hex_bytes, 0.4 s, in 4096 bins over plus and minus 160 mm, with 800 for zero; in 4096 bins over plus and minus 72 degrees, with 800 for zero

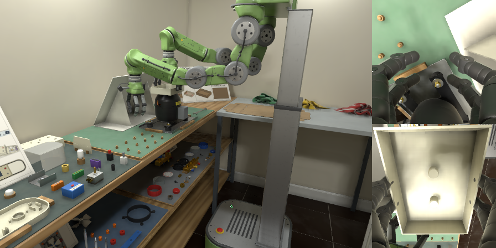R -90 210 1346, -1 100 0, 91 1 -41, 110, tips 18 -63 148, 18 63 147, -18 62 147, -18 -63 147. L -238 318 1224, 0 100 1, -58 0 82, 40, tips 18 28 146, 18 -28 146, -18 -28 146, -18 28 147. Base. Camera 1248, 1 29 96, 100 -2 0

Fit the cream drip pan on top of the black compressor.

7FB7F57658008008003F0800800800800800800800800800800800800805804804800800800AFB800800800800800800800800800800800800800800800
